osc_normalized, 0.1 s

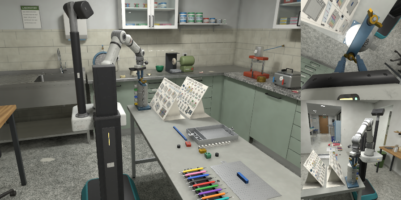R 499 -381 274, 0 -1 -100, -55 84 -1, 33. Base. Camera -1548 109 713, 92 -26 -30, -28 -96 0

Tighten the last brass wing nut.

[0.000, 0.000, 0.000, 0.001, 0.001, -0.080, 0.45, 0.000, 0.000, 0.000]
